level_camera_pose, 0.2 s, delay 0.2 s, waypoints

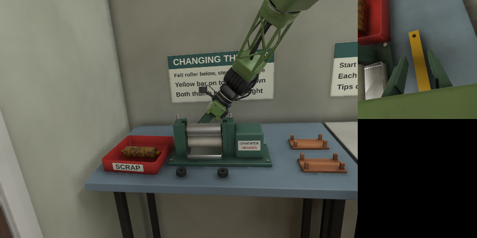R 35 370 925, -66 74 12, 18 0 98, 42. Base. Camera 411, -3 33 94, 100 9 0
R509592481434574512518500598042 B500500500

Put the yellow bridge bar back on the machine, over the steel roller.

R509596481434574512518500598042
